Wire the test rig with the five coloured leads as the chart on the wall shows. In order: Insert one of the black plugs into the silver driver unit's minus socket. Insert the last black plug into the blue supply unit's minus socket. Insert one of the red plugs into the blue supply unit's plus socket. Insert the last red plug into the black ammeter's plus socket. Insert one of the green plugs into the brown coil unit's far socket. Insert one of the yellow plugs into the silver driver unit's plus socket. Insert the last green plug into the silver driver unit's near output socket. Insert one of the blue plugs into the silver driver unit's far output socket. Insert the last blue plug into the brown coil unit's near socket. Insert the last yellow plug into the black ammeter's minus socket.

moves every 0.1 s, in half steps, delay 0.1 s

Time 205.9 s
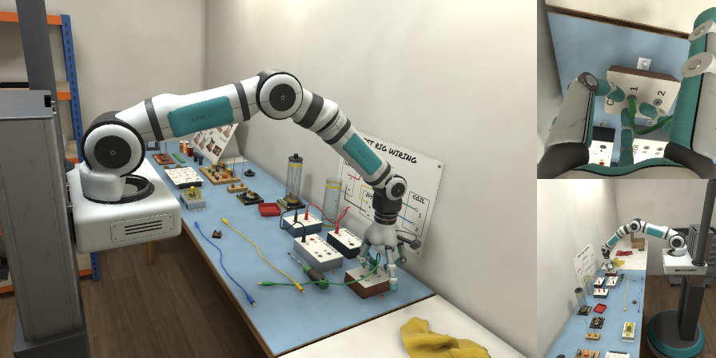C521 R590653480506600495404507527026t500482632i611464631m516522632r489515632l391465632e506532461

Rm498497500
Rm498497500
Rm498497500
Rm498497500
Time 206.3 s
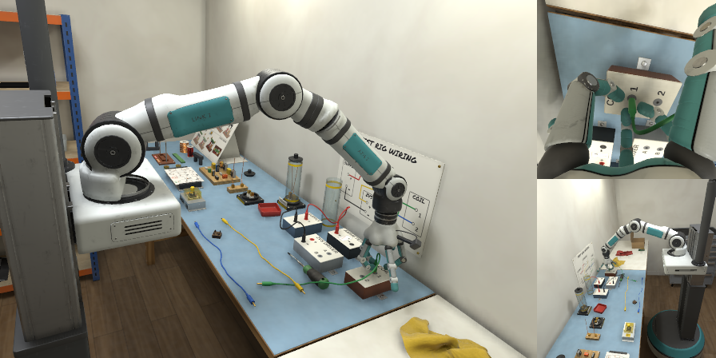C521 R590653480506600495404507527024t500482632i613463629m514519632r489515632l387463629e506532461

R496496498m498498500
R489484499m498498500
R482472500
R484478500
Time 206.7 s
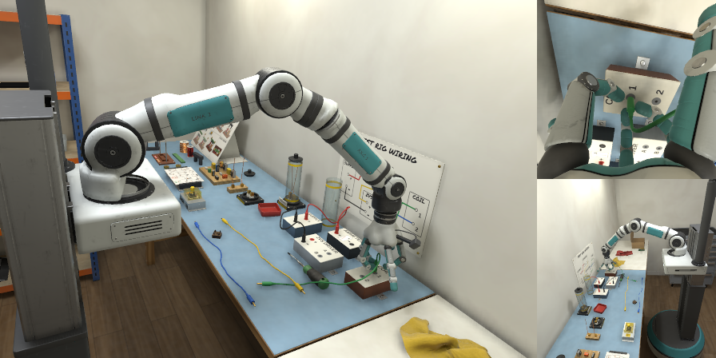C521 R589652480506600495404507527022t500482632i613463629m512517632r489515632l387463629e505530461

R492492499m499499500
Rm499499500
Rt500501500r501499500
Rt500505500m498496500r503496500
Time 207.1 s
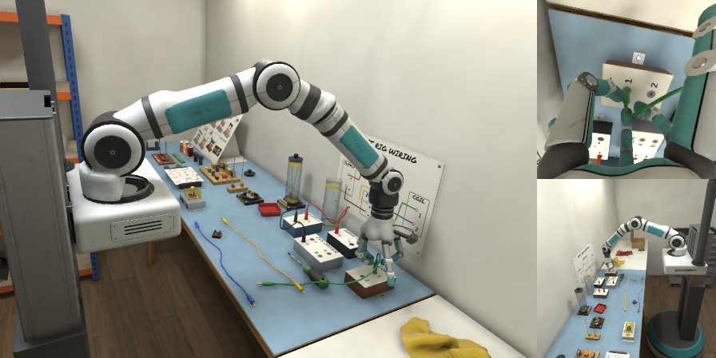C521 R588649480506600495404507527021t500482632i613463629m511515632r489515632l387463629e504527461

Rm497496500
Rt500505500r503496500
Rt500505500m497496500r503496500
Rt500505500m497496500r503496500
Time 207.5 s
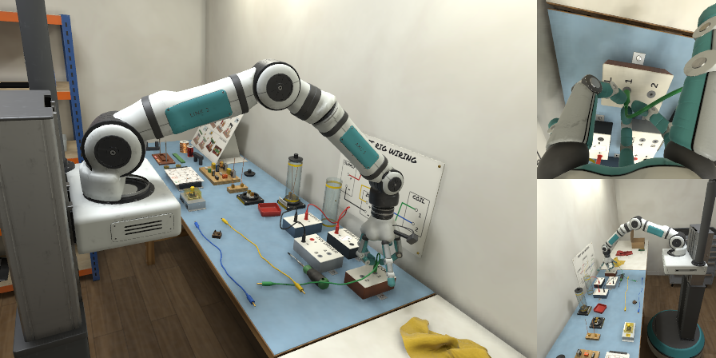C521 R588649480506600495404507527012t500487632i613463629m509512632r492512633l387463629e504527461

Rt500505500m497496500r503496500
Rt500501500m497496500r500500499
R499498498m499499499r501498498
Rt500506495i497501502m496495495r505494495l502500501
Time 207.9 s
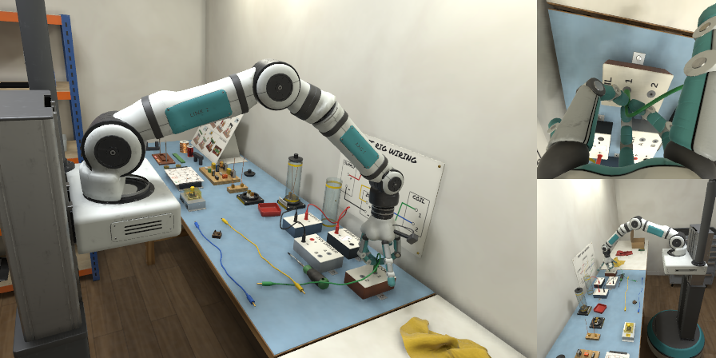C521 R588649480506600495404507527005t500491633i613463629m507509634r493510634l387463629e504527461

Rt500511491i494502505m494492491r507491492l505501504
Rt500511491i494502505m493491491r508490492l506502505
Ri494502505l506502505
Ri494502505l506502505
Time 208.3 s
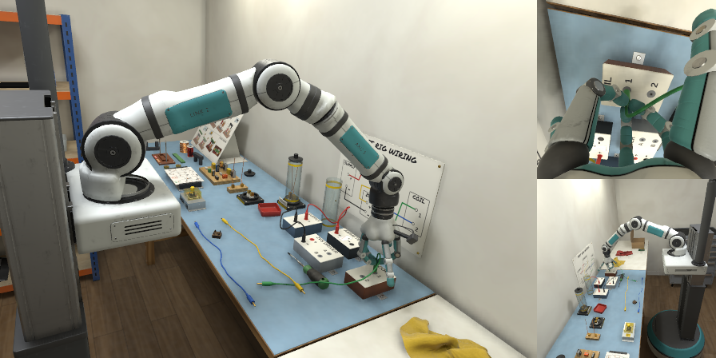C521 R587649480506600495404507527005t500492632i608465633m507509633r493509633l391464632e504527461

R500500497i494502505l506502505
R500502497i494502504l506502504
R499506498t500512490i494502504m492490490r508489490l506502504
R499512498t500513489i494502504m492489489r509488489l506502504
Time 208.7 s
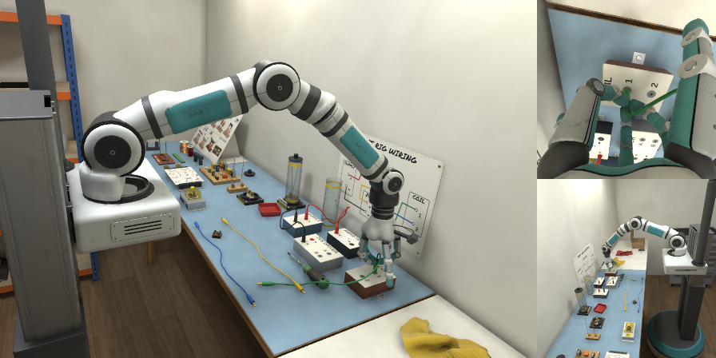C521 R588649480506600495404507527005t500492632i602467638m507509633r493509633l398467638e504527461

R499520498t500514488i493502504m491488488r510488488l507502504
R496526498i493502504l507502504
R494532499i494502503
R496528498i495502502l505502502
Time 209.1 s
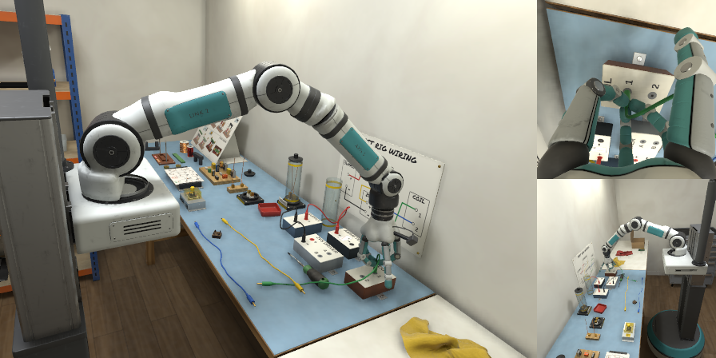C521 R588650480506600495404507527005t500492632i594469643m508509633r492509633l405469642e505528461

R496530495
R497532497
R500532500
R497534500
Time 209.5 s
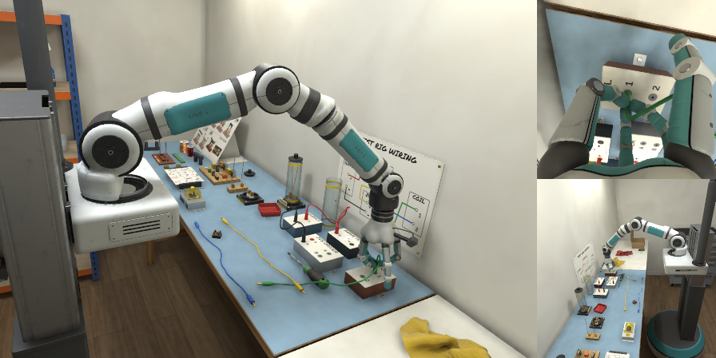C521 R588651480506600495404507527005t500492631i589471645m508509633r492510632l410471645e505529461

hold
hold
R494528499t500511495l500500501
hold
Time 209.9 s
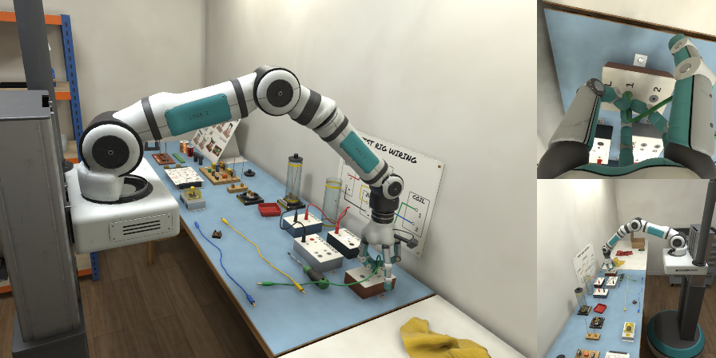C521 R588652480506600495404507527005t500495627i589471645m509510634r492511633l411471645e505530461

hold
hold
hold
R493508501t500508497i502499499m490488488r510487489l498499498
R493494501t500500501i510497495m494494492r505493493l490497494
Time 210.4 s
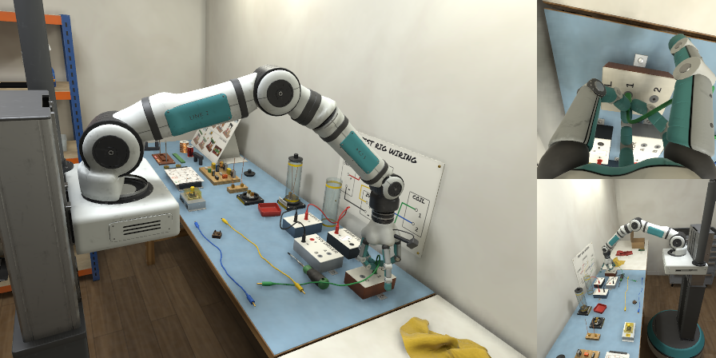C521 R588652480506600495404507527005t500495627i589471645m509510635r492511634l410471645e505530461

R494492499t500490504i518494490m500502497r500501497l480493487
R494492499t500493504i517495489m499500498r501499498l483495489
R496482498t500491504i512496491m501503500r499503500l488496491
R499468498t500492502i506498495m504505501r496506501l493498493
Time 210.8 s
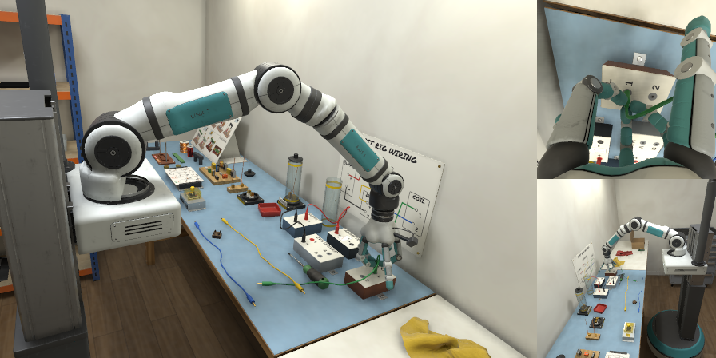C521 R588650480506600495404507527009t500488631i606466635m508510632r492510632l393465635e505528461

R499450498t500490501i508497492m505508501r494508501l495498495
R497434497t500490500i508497493m507509500r493509500
R492412496500502500500t500489500i504499496m507510500r493510500
R482398494501506502500i504499497
